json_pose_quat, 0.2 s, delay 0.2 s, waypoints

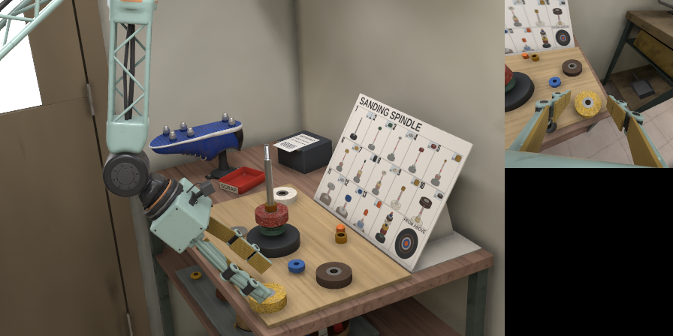R 708 86 76, 61 -31 -73, -46 -89 0, 94. Camera 225 -1036 858, 36 84 -41, 90 -43 -8
{"arm": {"position": [0.708, 0.086, 0.076], "rotation": [0.088, 0.904, -0.219, 0.356], "gripper": 0.094}}

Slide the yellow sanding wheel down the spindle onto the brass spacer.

{"arm": {"position": [0.716, 0.082, 0.044], "rotation": [0.084, 0.905, -0.217, 0.357], "gripper": 0.086}}
